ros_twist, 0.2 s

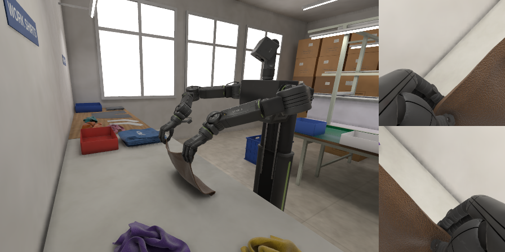R 624 -148 189, 14 1 -99, 99 9 14, 0, tips 14 37 102, 19 50 105, 4 49 104, -11 45 102, -23 46 92. L 622 102 188, 14 -1 -99, -99 8 -14, 0, tips 15 -36 103, 18 -48 105, 4 -48 105, -10 -43 102, -23 -45 92. Base. Camera 981 732 514, -48 -84 -24, -87 49 3

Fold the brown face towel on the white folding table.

right_twist: {linear: {x: -0.094, y: 0.000, z: 0.087}, angular: {x: 0.03, y: -0.14, z: 0.00}}
right_gripper: {position: 0.000}
right_thumb: {thumb_x: 0.000, thumb_y: 0.000, thumb_z: 0.000}
right_index: {index_x: 0.000, index_y: 0.000, index_z: 0.000}
right_middle: {middle_x: 0.000, middle_y: 0.000, middle_z: 0.000}
right_ring: {ring_x: 0.000, ring_y: 0.000, ring_z: 0.000}
right_little: {little_x: 0.000, little_y: 0.000, little_z: 0.000}
left_twist: {linear: {x: -0.093, y: -0.001, z: 0.086}, angular: {x: -0.02, y: -0.14, z: 0.00}}
left_gripper: {position: 0.000}
left_thumb: {thumb_x: 0.000, thumb_y: 0.000, thumb_z: 0.000}
left_index: {index_x: 0.000, index_y: 0.000, index_z: 0.000}
left_middle: {middle_x: 0.000, middle_y: 0.000, middle_z: 0.000}
left_ring: {ring_x: 0.000, ring_y: 0.000, ring_z: 0.000}
left_little: {little_x: 0.000, little_y: 0.000, little_z: 0.000}
cmd_vel: {linear: {x: 0.000, y: 0.000}, angular: {z: 0.00}}
